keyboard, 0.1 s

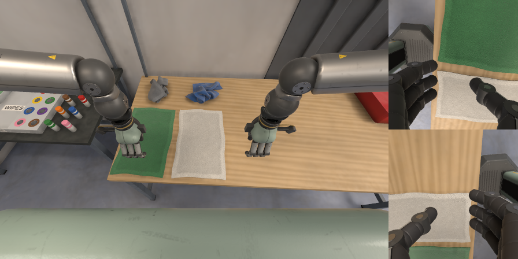R 219 533 273, 0 100 0, 0 0 -100, 44, tips 0 -32 145, 23 30 146, 0 30 146, -23 30 147. L -208 534 269, 0 100 -1, 0 1 100, 45, tips 0 32 145, 23 -30 146, 0 -30 147, -23 -30 147. Base. Head 0 57. Camera 1568, 0 84 54, 100 0 0

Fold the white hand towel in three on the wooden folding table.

R> f9 L> f9
